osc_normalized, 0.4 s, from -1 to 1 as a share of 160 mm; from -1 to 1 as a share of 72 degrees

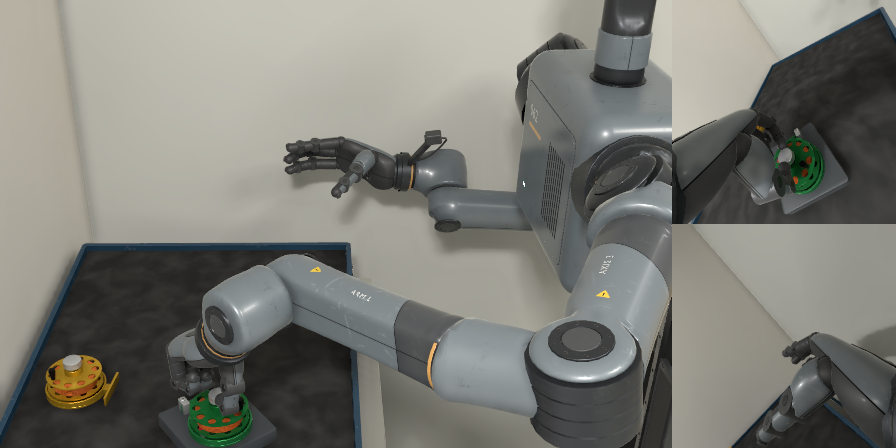R 422 -245 166, 81 58 -6, 58 -79 21, 96, tips 17 -13 122, 29 106 123, 6 107 125, -18 107 121. L 565 184 64, 0 0 -100, -59 81 0, 7, tips 17 -30 107, 25 -63 108, 6 -44 73, -13 -41 64. Base. Camera 471 1053 783, -6 -87 -48, -100 6 0

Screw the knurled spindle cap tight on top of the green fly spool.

[0.000, 0.000, 0.000, 0.000, 0.000, 0.000, -1.00, 0.000, 0.000, 0.000, 0.000, 0.000, 0.000, 0.000, 0.000, 0.000, 0.000, 0.000, 0.000, 0.002, -0.022, 0.004, 0.005, -0.003, -0.584, 1.00, 0.000, -0.013, 0.001, -0.001, 0.008, 0.000, 0.000, -0.001, -0.022, 0.000, 0.000, -0.020, 0.000, 0.000, 0.000]
